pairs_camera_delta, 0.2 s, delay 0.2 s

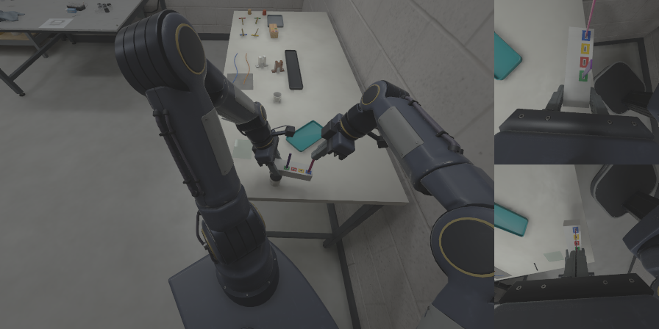R 203 -28 624, -37 46 80, -22 80 -56, 0. L 103 5 728, 42 60 68, -24 80 -56, 45. Camera 719, 0 -57 -82

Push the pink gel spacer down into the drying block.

R: position x=+1 y=+9 z=+12 grip=-1 | L: position x=+0 y=+0 z=-1 rotation rx=-0.1 ry=+0.3 rz=-0.1 grip=-10
